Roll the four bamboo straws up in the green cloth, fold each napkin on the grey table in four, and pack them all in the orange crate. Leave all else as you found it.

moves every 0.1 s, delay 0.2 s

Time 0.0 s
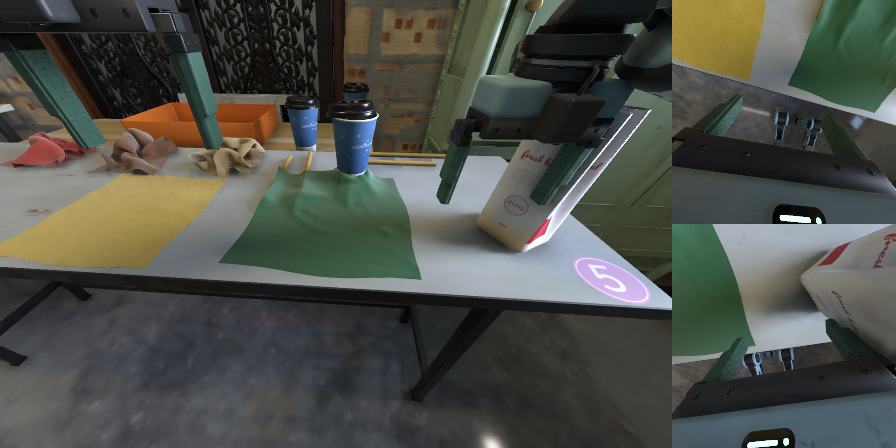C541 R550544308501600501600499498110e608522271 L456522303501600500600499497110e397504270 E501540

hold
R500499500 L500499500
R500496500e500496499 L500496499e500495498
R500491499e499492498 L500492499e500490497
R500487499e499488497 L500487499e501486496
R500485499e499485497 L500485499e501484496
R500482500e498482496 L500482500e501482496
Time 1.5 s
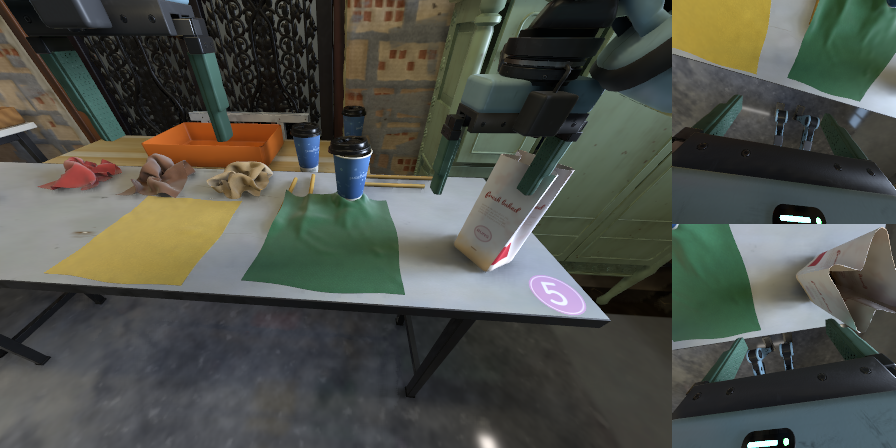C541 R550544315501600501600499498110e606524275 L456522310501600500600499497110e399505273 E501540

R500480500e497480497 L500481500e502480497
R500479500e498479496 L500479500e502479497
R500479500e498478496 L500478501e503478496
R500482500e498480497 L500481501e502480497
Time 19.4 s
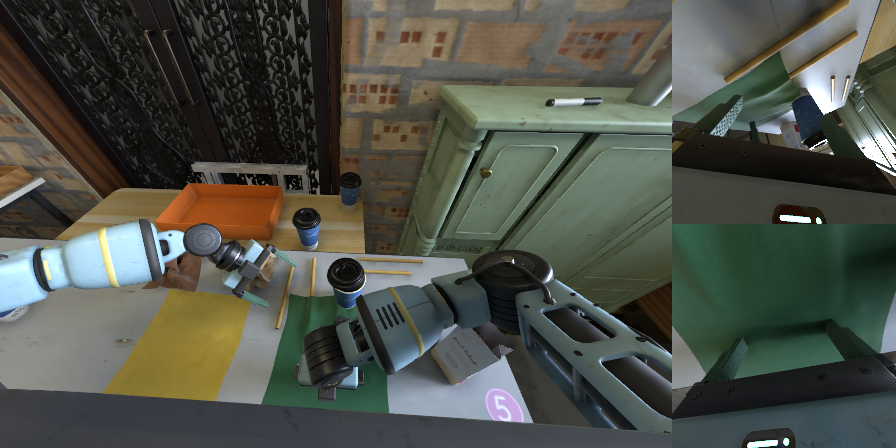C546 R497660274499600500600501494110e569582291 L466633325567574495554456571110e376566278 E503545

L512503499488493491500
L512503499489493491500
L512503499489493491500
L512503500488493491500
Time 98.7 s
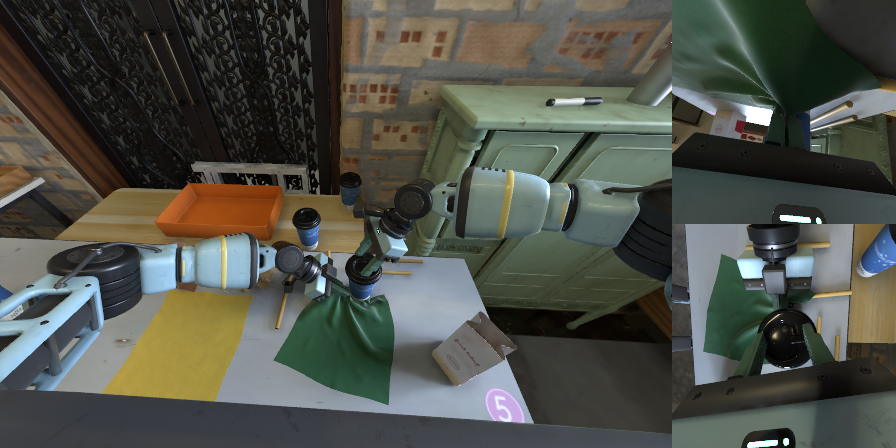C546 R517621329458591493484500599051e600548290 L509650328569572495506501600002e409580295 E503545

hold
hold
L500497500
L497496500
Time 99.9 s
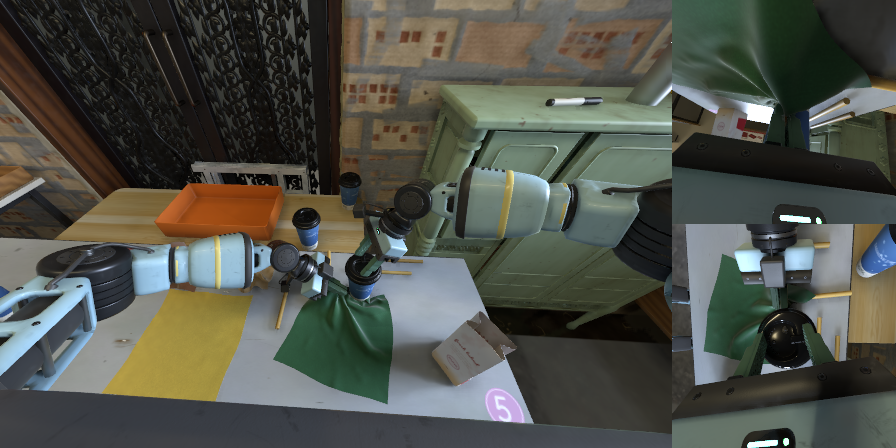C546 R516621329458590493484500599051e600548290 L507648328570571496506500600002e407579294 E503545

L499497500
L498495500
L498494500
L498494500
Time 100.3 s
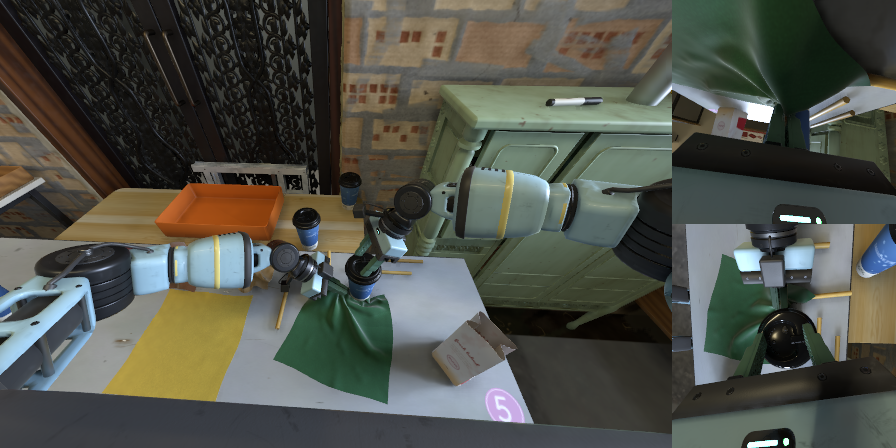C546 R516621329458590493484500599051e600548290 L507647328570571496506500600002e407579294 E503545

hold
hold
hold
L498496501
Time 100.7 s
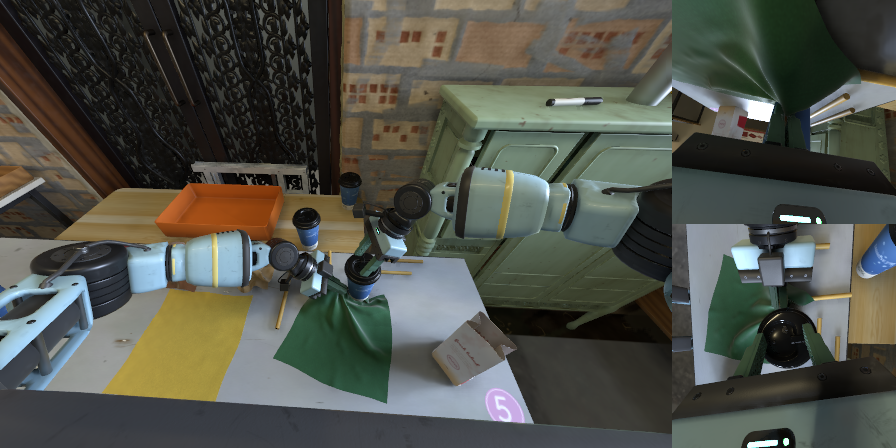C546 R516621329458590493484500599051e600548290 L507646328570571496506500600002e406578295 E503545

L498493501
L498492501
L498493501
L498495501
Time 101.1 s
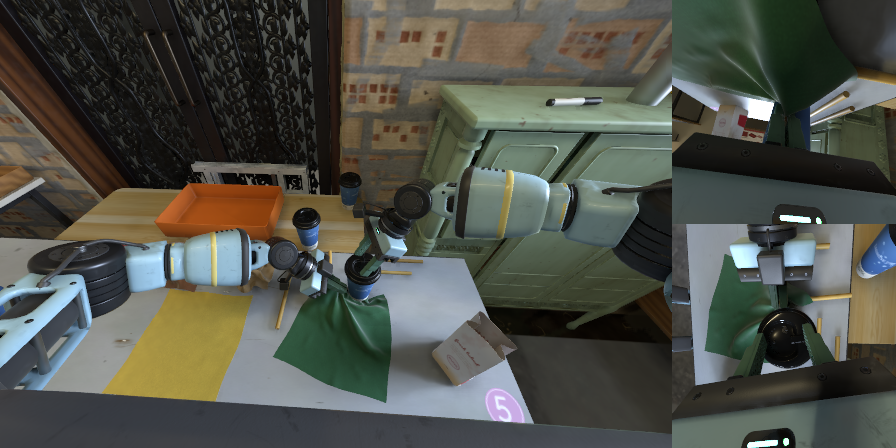C546 R516621329458590493484500599051e600548290 L507645328570571496506500600002e406578295 E503545

L498496501
hold
hold
hold
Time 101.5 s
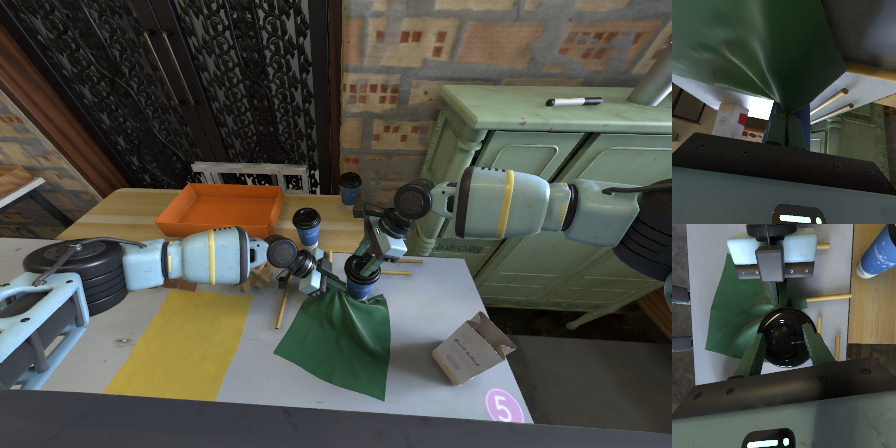C546 R516621329458590493484500599051e600548290 L507643328570571496506500600002e405577295 E503545

L499496500
L499494500
L499493501
L498493501
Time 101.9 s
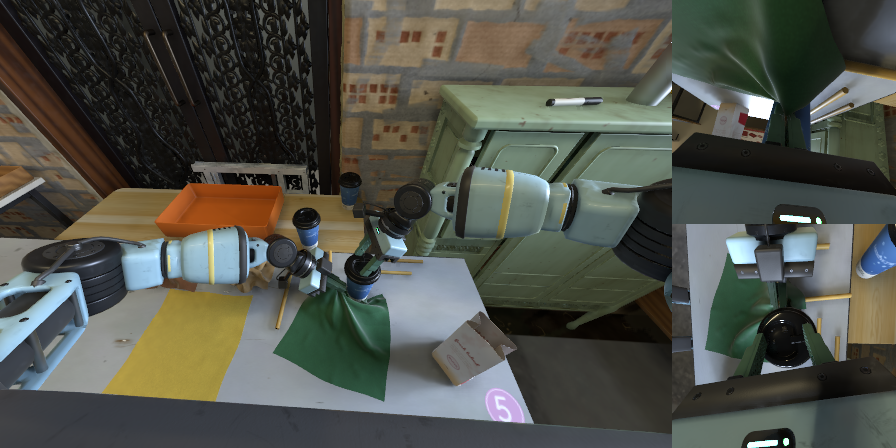C546 R516621329458590493484500599051e600548290 L507643328570571496506500600002e405576295 E503545

L498494501
L499496500
R501506500
hold
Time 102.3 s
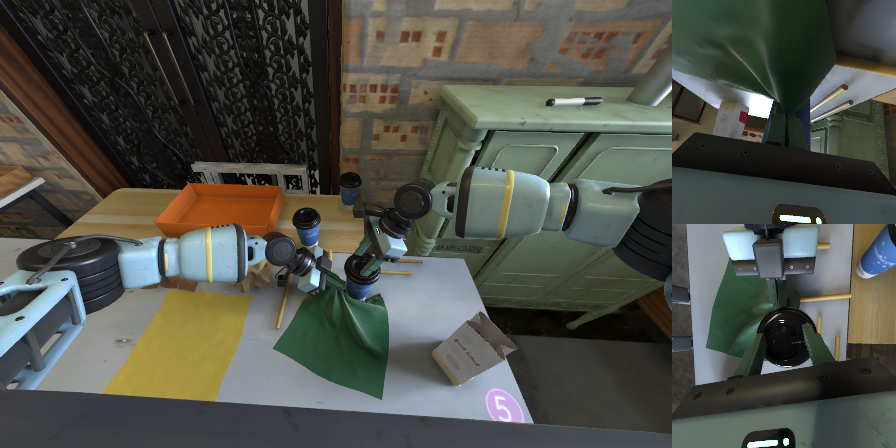C546 R516621329458590493484500599051e600548290 L506641328570571496506500600002e404575295 E503545

hold
L499495501
L498493501
L498491500
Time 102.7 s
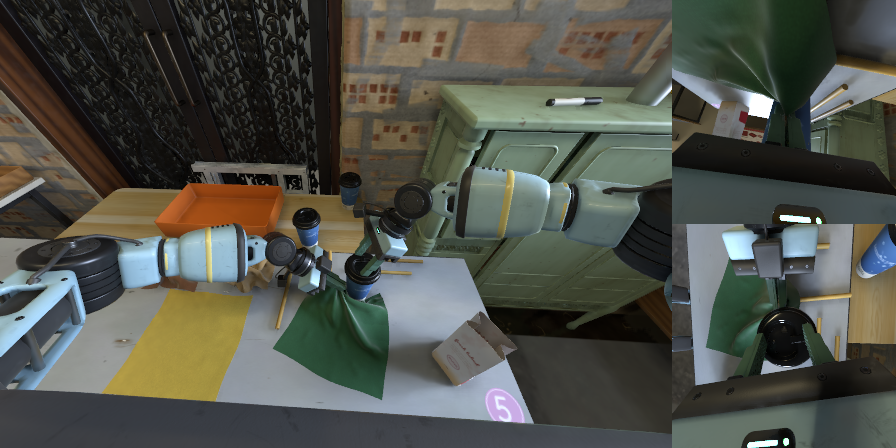C546 R516621329458590493484500599051e600548290 L506641328570571496506500600002e404575295 E503545

L498491500
hold
hold
hold
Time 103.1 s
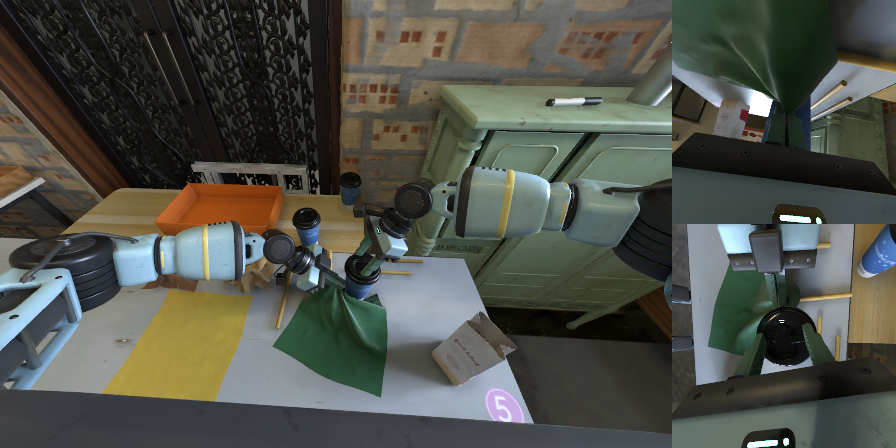C546 R517621329458590493484500599052e600548290 L506639328570572496506500600002e404574295 E503545

hold
L499502500
L498507500
L497511500e501504498
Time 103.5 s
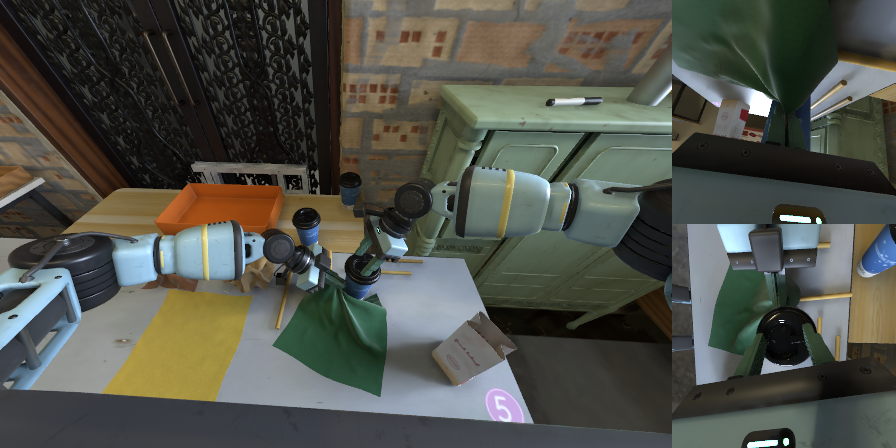C546 R517621329458590493484500599052e600548290 L506639328570571496506500600002e403574295 E503545

L497513500
L498514500
L497515500
R501505501 L494512501
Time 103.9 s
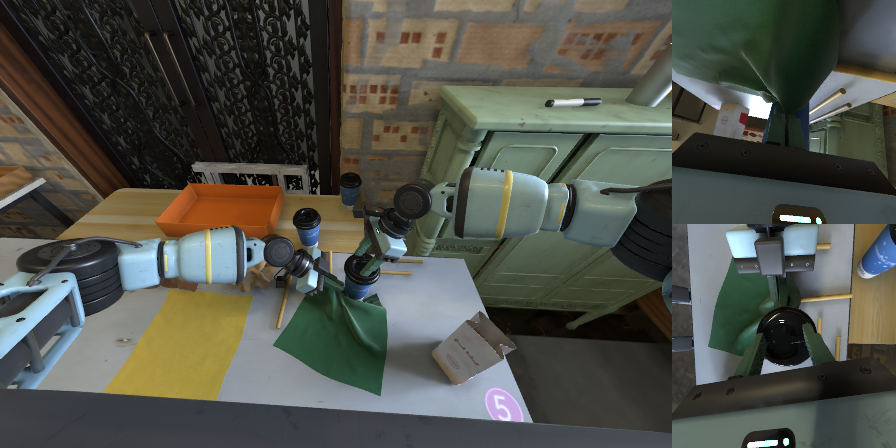C546 R516621329458590493484500599052e600548291 L505644328570571496506500600002e404576295 E503545

R500504501 L491512501
R499503501 L489512501
R499502501 L490511500
R499500501 L494507500
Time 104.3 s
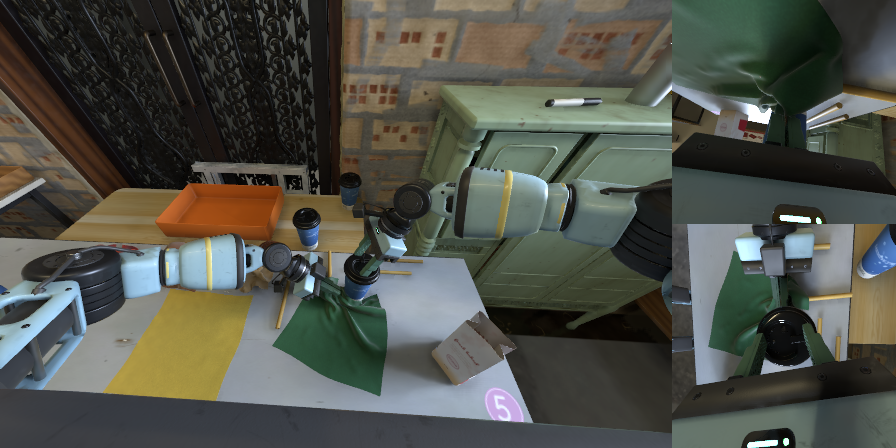C546 R516621329458590493484500599052e600548290 L502649328570571496506500600002e403580293 E503545

R498499501
R497496501
R497495500
R497496499
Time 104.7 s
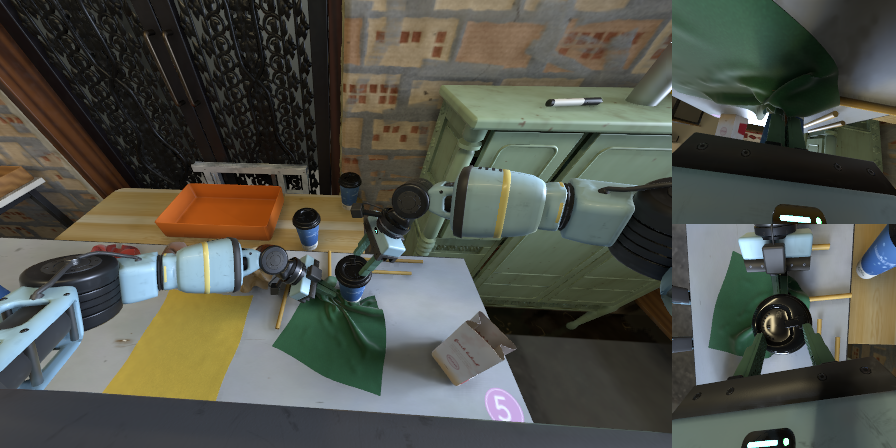C546 R515621329458591493484500599051e599548291 L500652328570571496506500600002e402581291 E503545

R498497500
R499498500 L500500500
hold
hold
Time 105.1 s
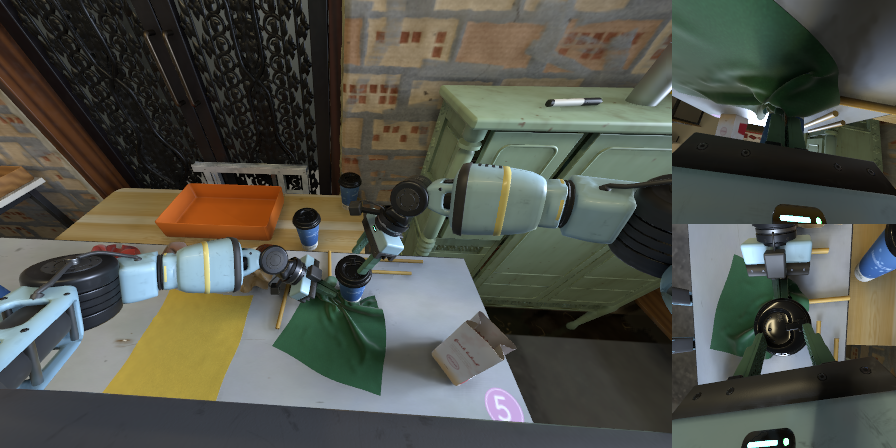C546 R514619329458591493484500599051e598547291 L500652328570571496506500600002e402581291 E503545

hold
hold
hold
L500501499
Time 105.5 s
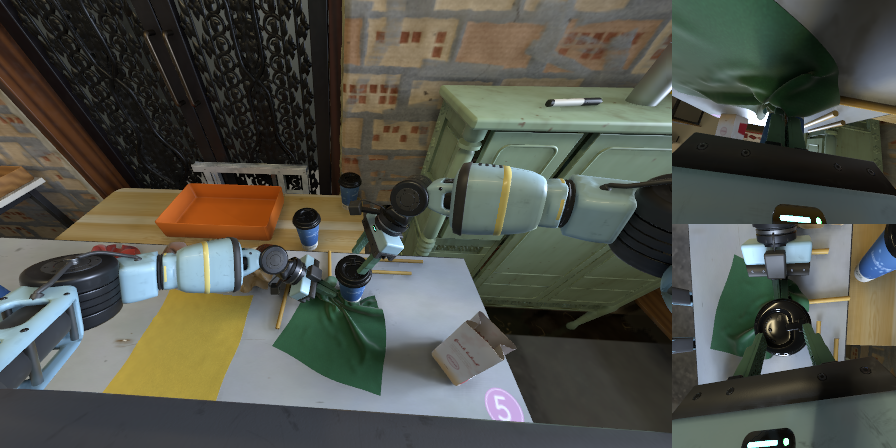C546 R514619329458591493484500599051e598547291 L500652328570571496506500600002e402581291 E503545

hold
hold
hold
R514499502499500507529
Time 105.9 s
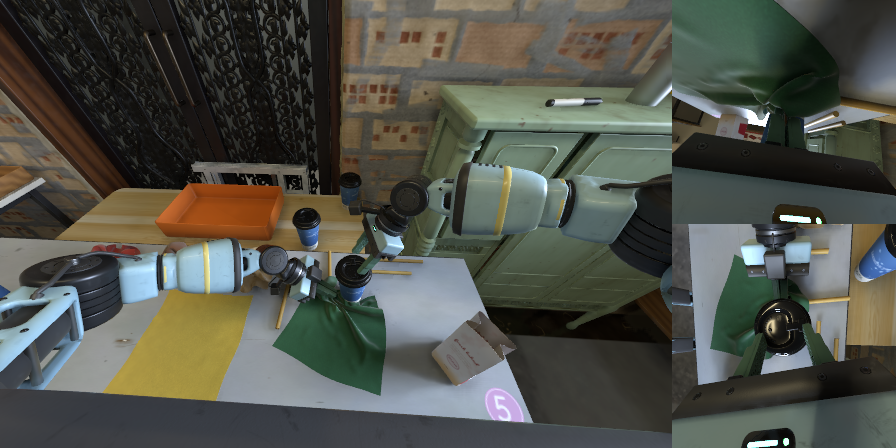C546 R514619329458591493484500599051e599547291 L500652328570571496506500600002e402581291 E503545

R528498503498500514540
R537499504497500517540e538521476
R533499504497500518540e531521477
R520506502497500517540
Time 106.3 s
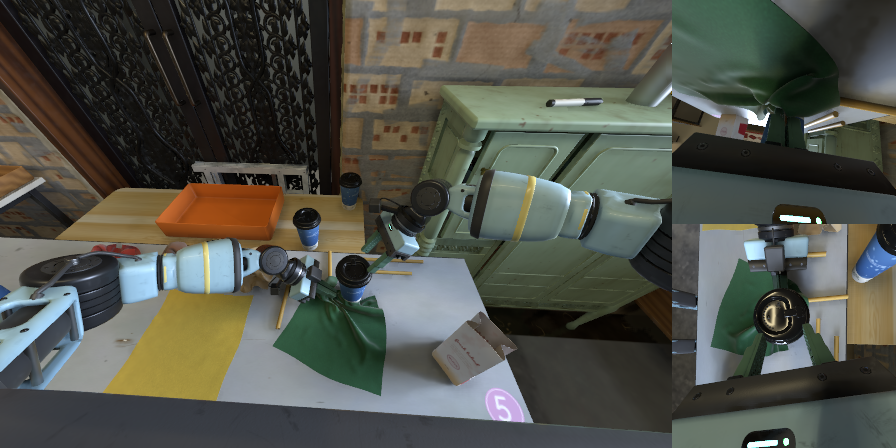C546 R522619330447584492484500599051e606551287 L500652328570571496506500600002e402581291 E503545

R507516500497500516540
R500520500497500517537
R501520500498500517500
R502519499498500516500
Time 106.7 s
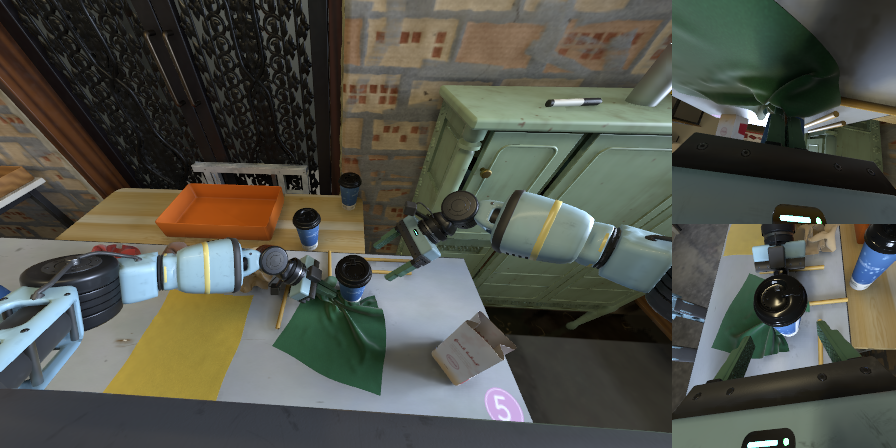C546 R529623331427568488484500599094e615562279 L500652328570571496506500600002e402581291 E503545

R501518500497500516500
R501518500497500517500
R501519500497500517500
R502519500498500516500e483537492
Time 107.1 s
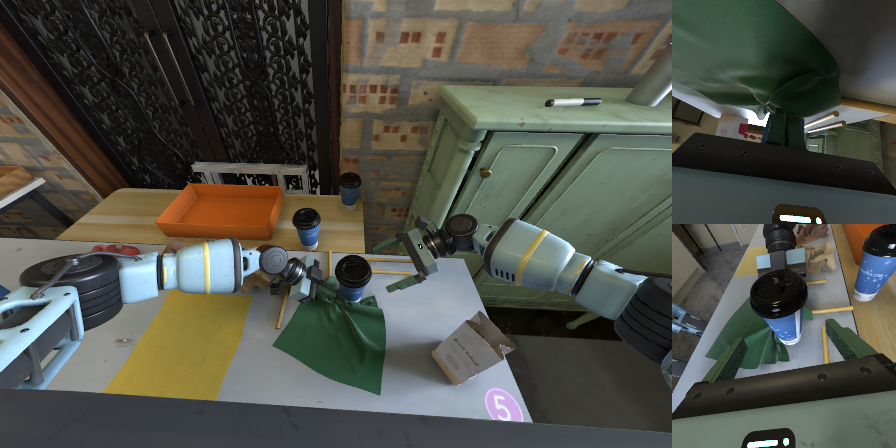C546 R529630331415550486484500599110e613577275 L500652328570571496506500600002e402581291 E503545

R499518499498500515500e479536492
R487517496498501510500e479530493
R475511496e482518496
R480508496e490509499
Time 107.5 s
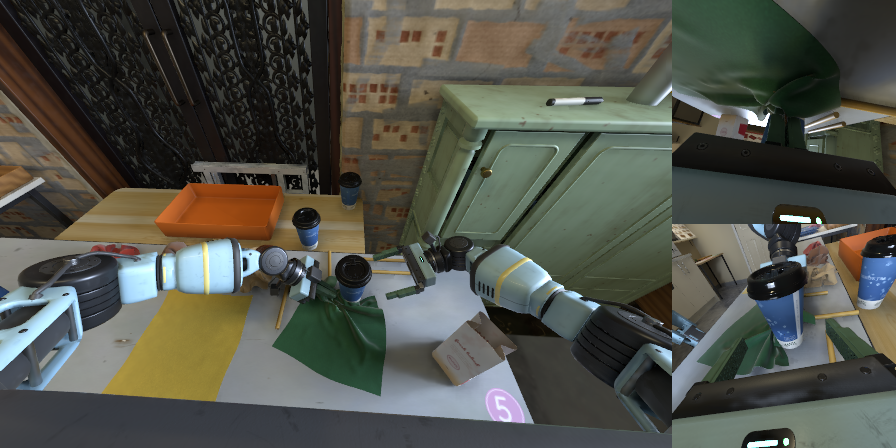C546 R529638330405525484484500599110e606592272 L500652328570571496506500600002e402581291 E503545

Re497503500
hold
hold
hold
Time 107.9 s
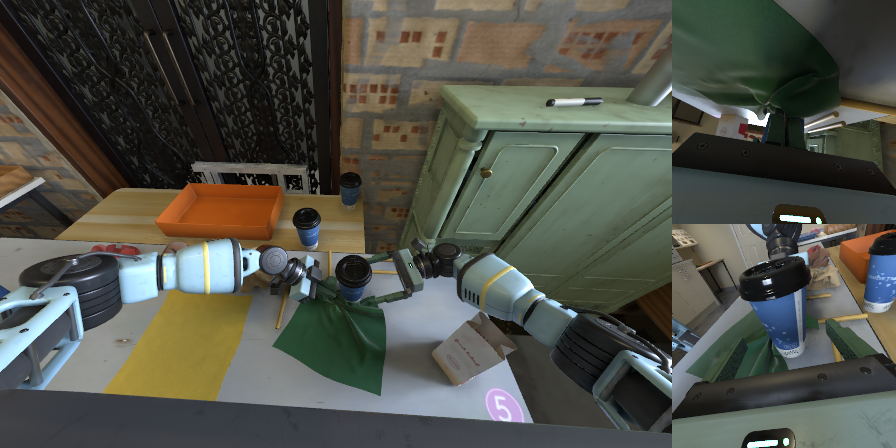C546 R523641329404524485484500599110e601597271 L500652328570571496506500600002e402581291 E503545

hold
Re502493504
R500499500e504488508
R500499501e504487508
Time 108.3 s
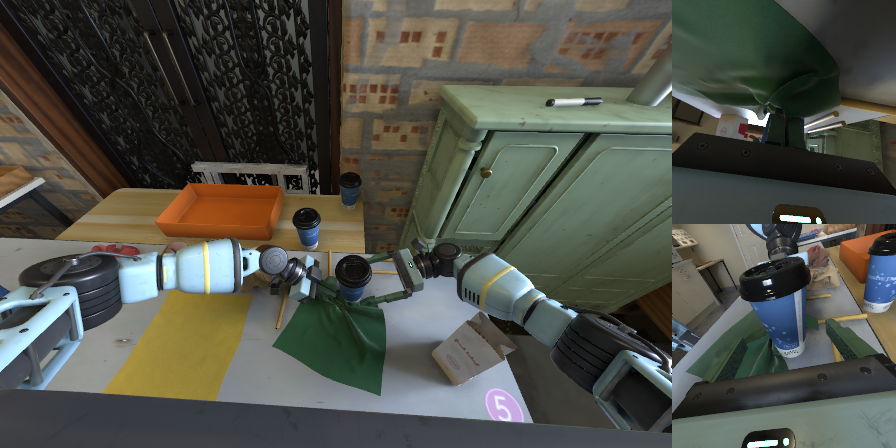C546 R523641329404524485484500599110e601597271 L500652328570571496506500600002e402581291 E503545

Re502488508
Re501488508
Re501488508
Re501488508
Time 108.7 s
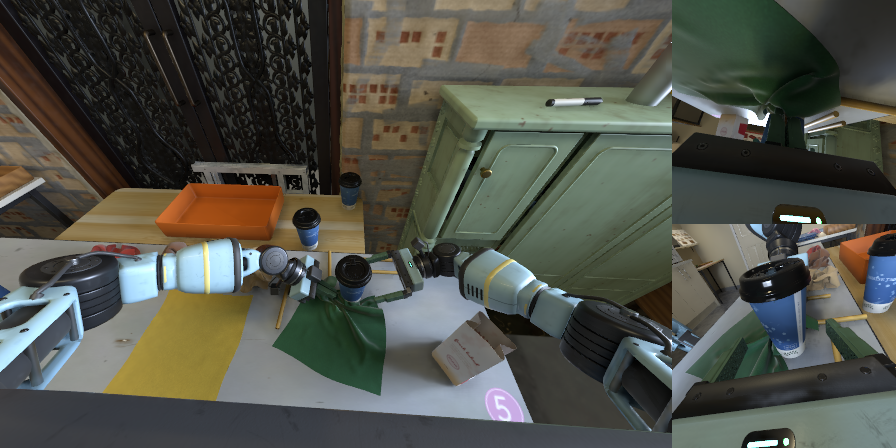C546 R523640329404524485484500599110e602592274 L500652328570571496506500600002e402581291 E503545

hold
hold
R498501500
R486503499
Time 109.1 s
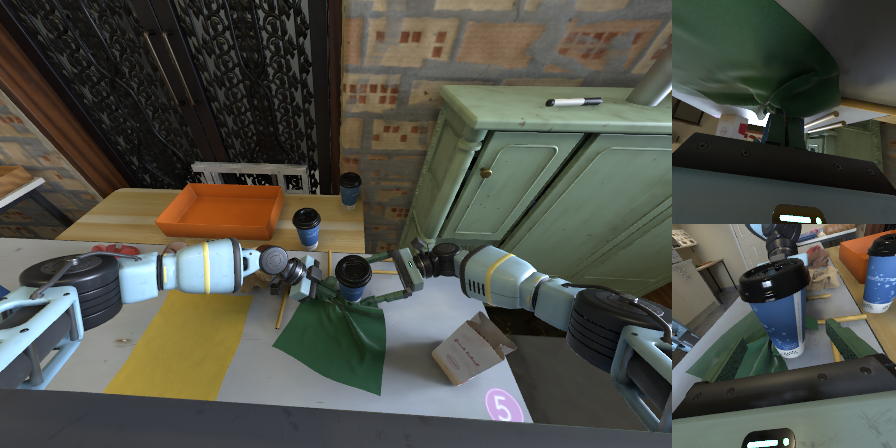C546 R523641329404524485484500599110e603587277 L500652328570571496506500600002e402581291 E503545

R474505497e488513499
R468506495e485518497
R470507496e485517497
R482504498e490510498
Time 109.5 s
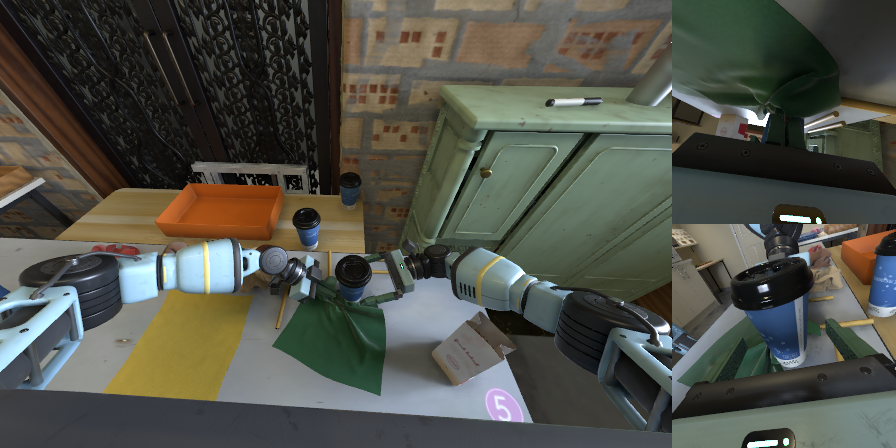C546 R515642328404524485484500599110e600590277 L500652328570571496506500600002e402581291 E503545

R494501499e497504499
hold
hold
R500500500500500500497
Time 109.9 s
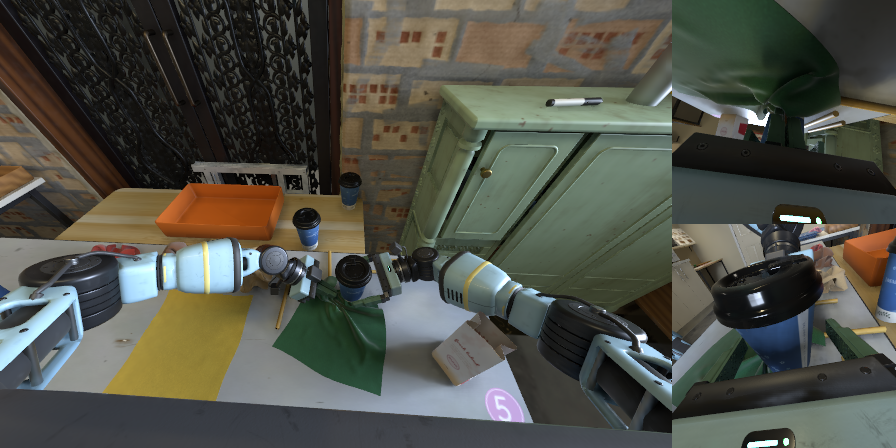C546 R509643327404524485484500599110e596594276 L500652328570571496506500600002e402581291 E503545

hold
hold
R500500500500500500497
hold
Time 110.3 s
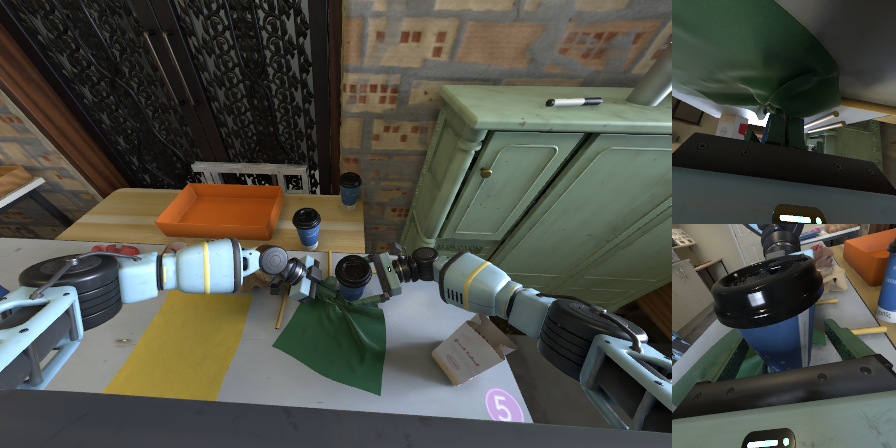C546 R509643327404524485484500599107e596594276 L500652328570571496506500600002e402581291 E503545

R500500500500500500497
hold
R500500500500500500497
hold
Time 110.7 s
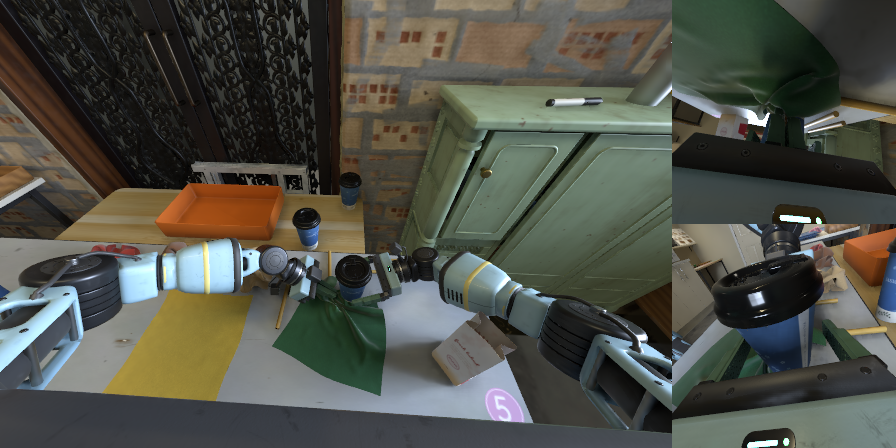C546 R509643327404524485484500599101e596594276 L500652328570571496506500600002e402581291 E503545

R500500500500500500497
hold
R500500500500500500497
hold
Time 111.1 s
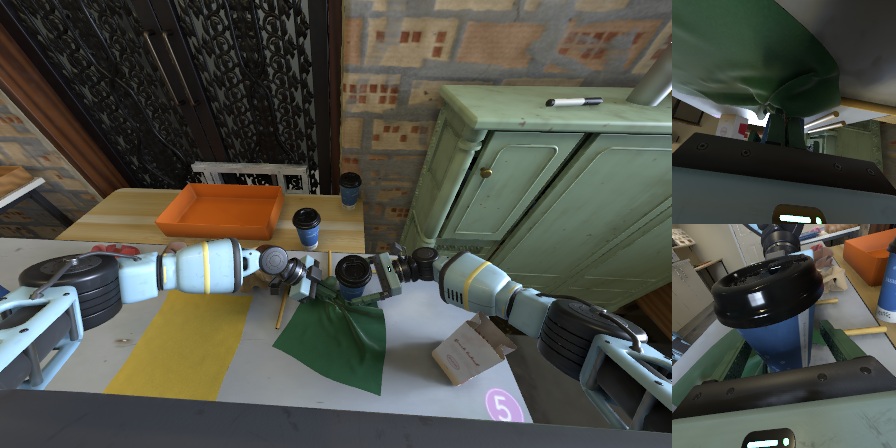C546 R509643327404524485484500599095e596594276 L500652328570571496506500600002e402581291 E503545

R500500500500500500497
hold
R500500500500500500497
hold
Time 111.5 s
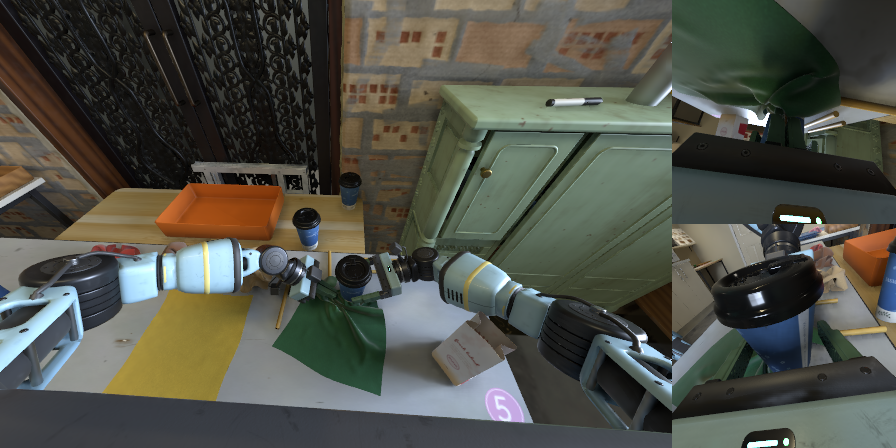C546 R509643327404524485484500599089e596594276 L500652328570571496506500600002e402581291 E503545

R500500500500500500497
hold
R500500500500500500497
hold
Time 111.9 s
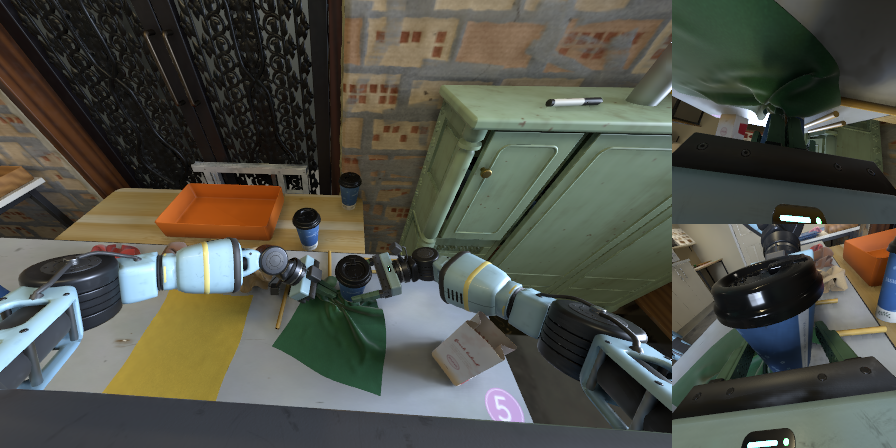C546 R509643327404524485484500599083e596594276 L500652328570571496506500600002e402581291 E503545

R500500500500500500497
hold
R500500500500500500497
hold
